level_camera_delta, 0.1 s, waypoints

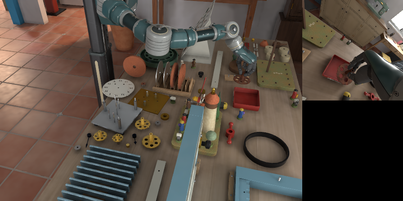R 417 660 1039, -1 100 1, 94 1 -35, 5, tips 15 35 124, 24 54 125, 6 55 125, -10 43 56, -22 42 51. Base. Camera 1622, -1 62 79, 100 2 0

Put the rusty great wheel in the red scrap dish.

R520513491499520500495t499510497i499497499m500493497r500500500l501499501 B500500500
